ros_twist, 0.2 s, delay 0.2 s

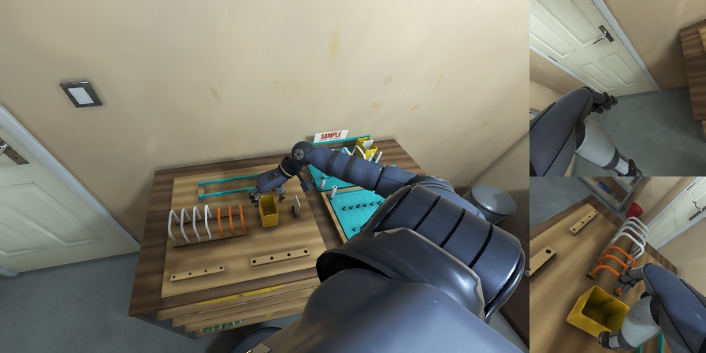R 427 -350 130, 0 1 -100, 51 86 1, 70, tips 15 5 124, 24 89 126, 6 89 125, -10 40 66, -21 39 59. L 392 317 429, 0 0 -100, -100 0 0, 96, tips 15 12 123, 21 -106 124, 4 -106 125, -13 -107 122, -28 -104 102. Base. Head -41 49. Camera 109 -52 759, 50 -44 -75, -66 -75 0

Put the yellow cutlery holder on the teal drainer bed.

right_twist: {linear: {x: 0.004, y: -0.003, z: -0.046}, angular: {x: 0.00, y: 0.00, z: 0.00}}
right_gripper: {position: 0.070}
right_thumb: {thumb_x: 0.000, thumb_y: 0.000, thumb_z: 0.000}
right_index: {index_x: 0.000, index_y: 0.000, index_z: 0.000}
right_middle: {middle_x: 0.000, middle_y: 0.000, middle_z: 0.000}
right_ring: {ring_x: 0.000, ring_y: 0.000, ring_z: 0.000}
right_little: {little_x: 0.000, little_y: 0.000, little_z: 0.000}
left_twist: {linear: {x: 0.000, y: 0.000, z: 0.000}, angular: {x: 0.00, y: 0.00, z: 0.00}}
left_gripper: {position: 0.096}
left_thumb: {thumb_x: 0.000, thumb_y: 0.000, thumb_z: 0.000}
left_index: {index_x: 0.000, index_y: 0.000, index_z: 0.000}
left_middle: {middle_x: 0.000, middle_y: 0.000, middle_z: 0.000}
left_ring: {ring_x: 0.000, ring_y: 0.000, ring_z: 0.000}
left_little: {little_x: 0.000, little_y: 0.000, little_z: 0.000}
cmd_vel: {linear: {x: 0.000, y: 0.000}, angular: {z: 0.00}}
head: {pan: 0.00, tilt: 0.00}
